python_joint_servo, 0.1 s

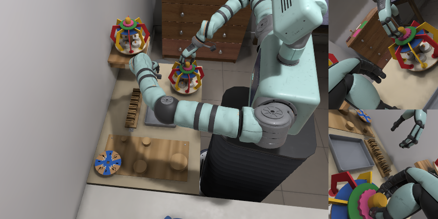R joints 34 89 -53 132 67 -45 43, 369 -263 174, -1 0 -100, 82 57 -1, 20, tips 12 21 104, 18 55 105, 3 54 105. L joints 86 20 -81 62 132 -58 -30, 499 -103 211, -2 -3 -100, 5 100 -3, 61, tips 13 -3 105, 18 -76 105, 3 -76 105. Torso joints 316. Base. Camera 243 674 1082, 15 -56 -81, -97 -25 0
right.servo_j([0.591, 1.546, -0.928, 2.305, 1.161, -0.779, 0.757])
right.gripper.move(0.020)
right.move_thumb(0.012, 0.021, 0.104)
right.move_index(0.018, 0.055, 0.105)
right.move_middle(0.003, 0.054, 0.105)
left.servo_j([1.506, 0.350, -1.410, 1.088, 2.311, -1.017, -0.530])
left.gripper.move(0.061)
left.move_thumb(0.013, -0.003, 0.105)
left.move_index(0.018, -0.076, 0.105)
left.move_middle(0.003, -0.076, 0.105)
torso.move(0.316)
base.move(0.000, 0.000, 0.000)

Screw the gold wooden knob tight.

right.servo_j([0.522, 1.449, -0.856, 2.405, 0.938, -1.182, 1.455])
right.gripper.move(0.006)
right.move_thumb(0.014, 0.034, 0.101)
right.move_index(0.017, 0.046, 0.103)
right.move_middle(0.004, 0.049, 0.104)
left.servo_j([1.506, 0.351, -1.410, 1.091, 2.310, -1.016, -0.528])
left.move_thumb(0.013, -0.002, 0.105)
